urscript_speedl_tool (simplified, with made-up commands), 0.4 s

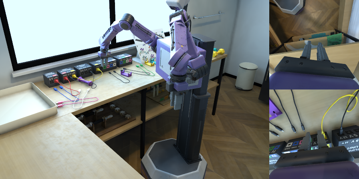R -255 706 1877, -7 99 9, -81 0 -59, 25. L 182 525 897, 0 100 0, 34 0 -94, 24. Base. Camera 801, 0 45 89, 100 0 0

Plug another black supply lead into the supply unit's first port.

right: speedl(in_tool([0.005, -0.091, 0.073, 0.01, 0.10, 0.03]), a=5)
right: rq_move(188)
left: speedl(in_tool([0.000, 0.000, 0.000, 0.00, 0.00, 0.00]), a=5)
left: rq_move(191)
set_base([0.000, 0.000, 0.000])
